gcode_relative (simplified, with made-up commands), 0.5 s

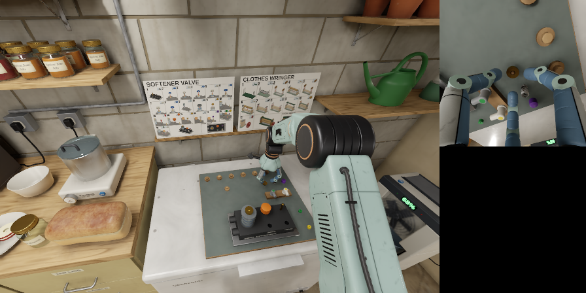R 569 -105 60, 0 0 -100, 51 -86 0, 39, tips 0 -27 146, 24 13 146, -24 14 146. Base. Camera 56 197 704, 77 -12 -63, -15 -99 0

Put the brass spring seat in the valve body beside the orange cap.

G91 G1 X-0.1 Y0.1 Z-28.0 A0.0 B0.0 C0.0 S32.4
M100 (thumb) 0.0 0.4 0.5
M100 (index) -1.4 -0.6 0.1
M100 (middle) 1.9 -0.8 0.1
